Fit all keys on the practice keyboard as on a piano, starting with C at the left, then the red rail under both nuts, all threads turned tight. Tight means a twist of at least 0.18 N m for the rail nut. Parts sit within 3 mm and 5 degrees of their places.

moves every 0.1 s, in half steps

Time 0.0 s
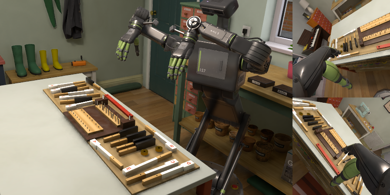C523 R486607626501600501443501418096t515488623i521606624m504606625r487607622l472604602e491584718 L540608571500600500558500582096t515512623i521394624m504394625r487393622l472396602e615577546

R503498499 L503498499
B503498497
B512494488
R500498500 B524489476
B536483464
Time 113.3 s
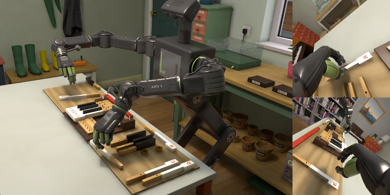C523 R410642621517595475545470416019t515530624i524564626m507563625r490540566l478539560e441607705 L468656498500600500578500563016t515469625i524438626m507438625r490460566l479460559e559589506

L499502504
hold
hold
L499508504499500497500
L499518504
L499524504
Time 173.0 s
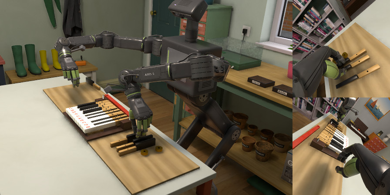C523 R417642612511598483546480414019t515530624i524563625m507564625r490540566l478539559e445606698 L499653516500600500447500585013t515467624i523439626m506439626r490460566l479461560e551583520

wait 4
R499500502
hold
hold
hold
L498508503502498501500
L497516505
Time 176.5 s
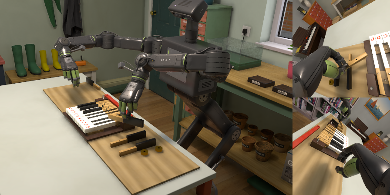C523 R417641612511598483546480414019t515530624i524563625m507564625r490540566l478539559e445606697 L487640528501600502556498583007t515465624i523442626m507443625r490458556l478458551e565577517

L474502531501578503500e570534473
L472502530501580503500e565534476
L472500530501580503500
L472500530501578503500
L472502530502578501500
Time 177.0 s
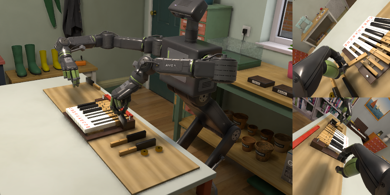C523 R417641612511598483546480414019t515530624i524563625m507564625r490540566l478539559e445606697 L480640536501600501597499523007t515465624i523443626m507443625r490458556l478458551e570582514

L472502530502580501500
L471502531501580503500
L473502532501580503500
L473502532501580503500e485544494
L474502531501580503500
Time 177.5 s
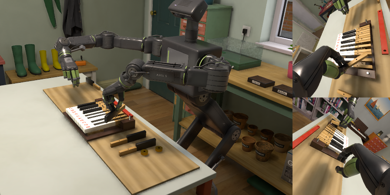C523 R417641612511598483546480414019t515530624i524563625m507564625r490540566l478539559e445606697 L474640543501600502591500458007t515465624i523443626m507443625r490458556l478458551e562590514

L477504530501574503500
L480508530501566503500
R499502502 L486524520499546502500
L493536510499522502500
L499528504
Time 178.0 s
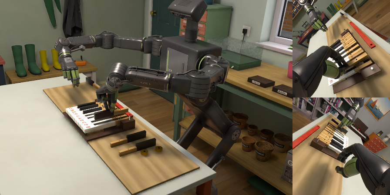C523 R416642612511598483546480414019t515530624i524563625m507564625r490540566l478539559e445606698 L468643549500600503555502416007t515465624i523443626m507443625r490458556l478458551e549599518

L501510503
hold
hold
L498504503498504499500t500486495r500499499e524500490
L498508503498506499500e521502490
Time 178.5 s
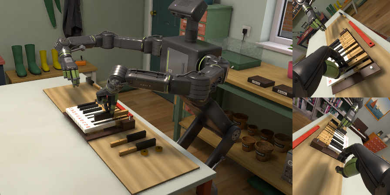C523 R417641612511598483546480414019t515530624i524563625m507564625r490540566l478539559e445606698 L469645549499600503554503416007t515465624i523443626m507443625r490458556l478458551e549599518

L498508503e522508489
L499508502e526512486
L499508502e526512486
L499508502e526512486
L501508503e526512486
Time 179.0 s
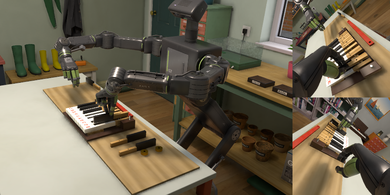C523 R417641612511598483546480414019t515530624i524563625m507564625r490540566l478539559e445606698 L468647548500600502552502414007t515465624i523443626m507443625r490457556l478458551e548599518

L501508503
L501504503
hold
hold
L499506504501496498500
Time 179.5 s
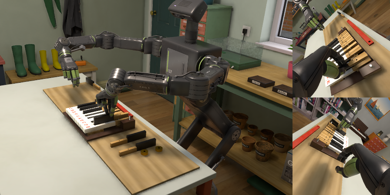C523 R417641612511598483546480414019t515530624i524563625m507564625r490540566l478539559e445606697 L468648548500600502552502415007t515465624i523443626m507443625r490457556l478458551e549600518

L499512504503494499500
L501514503
L501518503500498500500
L499526502t502486496m499506498
L499532502
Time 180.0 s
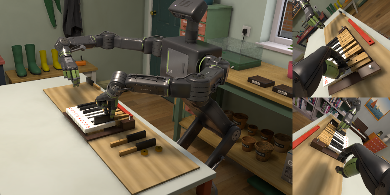C523 R417641612511598483546480414019t515530624i524563625m507564625r490540566l478539559e445606697 L469651549499600504555503416007t514465624i523443625m506443625r490457556l478458551e549601517

L499524502
hold
hold
L499508502504496491500
L497504501507492486500
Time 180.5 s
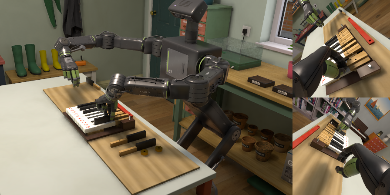C523 R417641612511598483546480414019t515530624i524563625m507564625r490540566l478539559e445606697 L468653549504600506556503417008t515465624i523443625m506442626r490457556l478458551e549603518

L496498502507494490500
L501498503502498497500
L502504504
L501510503
L499514504
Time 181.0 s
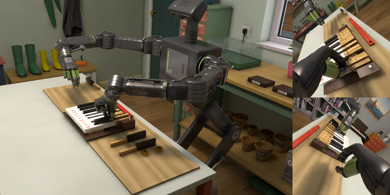C523 R417641612511598483546480414019t515530624i524563625m507564625r490540566l478539559e445606698 L468654548506600508558503418007t514465624i523443625m506442625r490457556l478458551e547603518

L499516504
L501522503
L501530503
L501532503
hold
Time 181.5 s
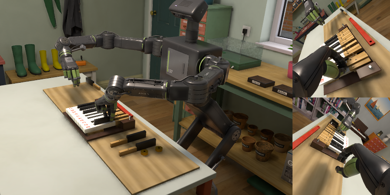C523 R417641612511598483546480414019t515530624i524563625m507564625r490540566l478539559e445606697 L468654549505600507558503419007t514465624i523443625m506443625r490457556l478458551e547604518

hold
L499530502499498497500
L499528502499496497500
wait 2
L500530500
L500534500
L502542501
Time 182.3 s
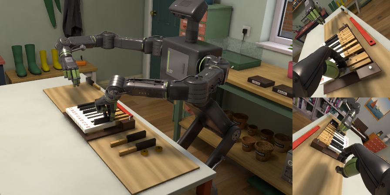C523 R417641612511598483546480414019t515530624i524563625m507564625r490540566l478539559e445606697 L468654549505600507559503420007t514465624i523444625m506443625r490457556l478458551e547604518

L502550501
L499552502501500496500
hold
hold
L499550502503502495500
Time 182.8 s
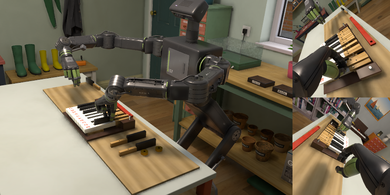C523 R417641612511598483546480414019t515530624i524563625m507564625r490540566l478539559e445606697 L468654549505600507559502420007t514465624i523444625m506443625r490457556l478458551e547604518

L499546502505502493500
Le521518487
hold
L499550502502500497500
L499554502
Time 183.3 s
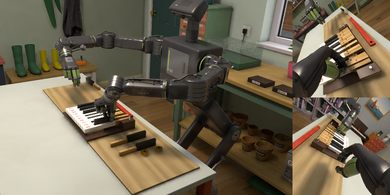C523 R417641612511598483546480414019t515530624i524563625m507564625r490540566l478539559e445606697 L468654549507599508559503419007t514466624i523444625m506443624r490457556l478458551e546603519

L501562503
L501570503
L501572503
R491506499 L493506500500500500500
hold
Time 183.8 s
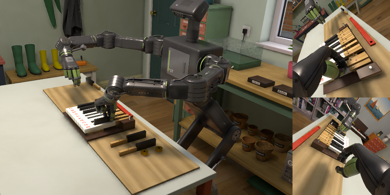C523 R417641613511598483546480414019t515530624i524563625m507564625r490540566l478539559e445606697 L468654549507600507559501419007t514466624i523444625m506443625r490457556l478458551e546603519

Lm500507497
L500506500
hold
hold
L501506503498498503500t499485495
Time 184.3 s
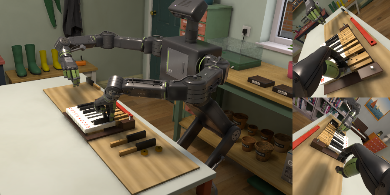C523 R417641612511598483546480414019t515530624i524563625m507564625r490540566l478539559e445606698 L467654548506599508559503419007t516466624i523444625m506443625r490457556l478458551e547604518

L502506501497496505500
L502506501
L501510503499498502500
L499518502
L499524502
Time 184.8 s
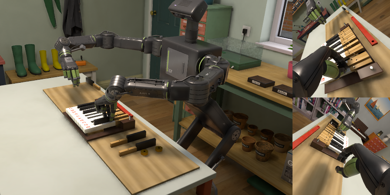C523 R417641612511598483546480414019t515530624i524563625m507564625r490540566l478539559e445606698 L467654548503600507561504421007t516465624i523444625m506442625r490457556l478458551e549604518

L499526502
Lt501486495
hold
hold
hold
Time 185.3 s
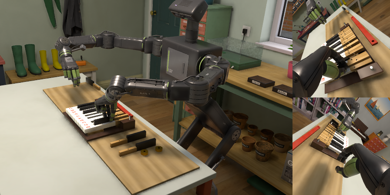C523 R417641612511598483546480414019t515530624i524563625m507564625r490540566l478539559e445606698 L467654548502600506561504421007t516465624i523444625m507442625r490457556l478458551e548604518

L501520503
L501516503
L499510502
L499506502t500489497i499505498m499505498e528500488
Lt500496499i500502499m500502499e528498488
Lt500501500i500499500m500499500
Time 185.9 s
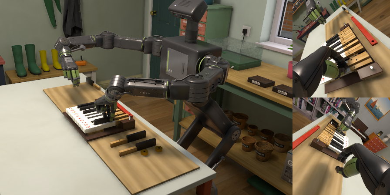C523 R417641612511598483546480414019t515530624i524563625m507564625r490540566l478539559e445606698 L467654548503600507561504421008t516466624i523443625m506442625r490457556l478458551e548602518

Lt500503500i500497500m500497500
Lm500498500
hold
L501504503
hold
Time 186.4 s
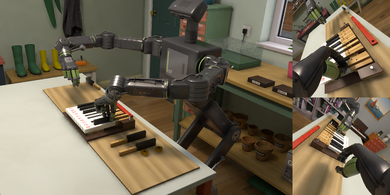C523 R417641612511598483546480414019t515530624i524563625m507564625r490540566l478539559e445606698 L467654548503600507561504421012t516467624i523441625m506440625r490457556l478458551e549602518

hold
L501496503t499502500
L501488503m500499500
Lt499500500i500498500m500499500r500501501l500501501
L499496504m500499500r500501502l500501504
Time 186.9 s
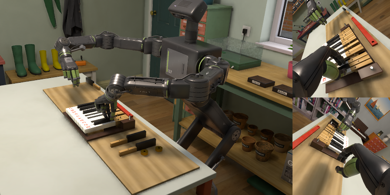C523 R417641612511598483546480414019t515530624i524563625m507564625r490540566l478539559e445606698 L468653548503600507561504421014t515469624i523440625m506439625r490457556l478459551e549602518

Lr500501505l500501503
Lr500501504l501502504
Lr500501506l501502503
Lr500501505l501501503
L501496503r500501504
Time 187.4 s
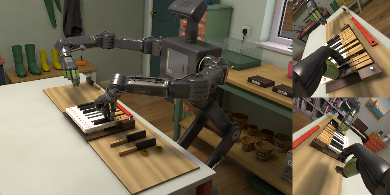C523 R417641612511598483546480414019t515530624i524563625m507564625r490540566l478539559e445606698 L468652548503600507561504421015t515468624i523439625m506439625r490460564l479461557e549602518

L502476501500494500500r500500502l500500502
L503456499500486500500
L510464492501462498500r500500501
L517484485501438498500
L522496481501428498500
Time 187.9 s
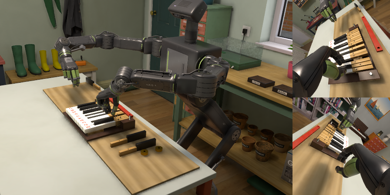C523 R417641612511598483546480414019t515530624i524563625m507564625r490540566l478539559e445606698 L470645546502600508580503440015t515468624i523439625m506439625r490460566l478461559e556596515

L521498483501426498500e587464479
L520500485501424498500
L519500486501426498500
L519502486502426497500
L520502485502424497500
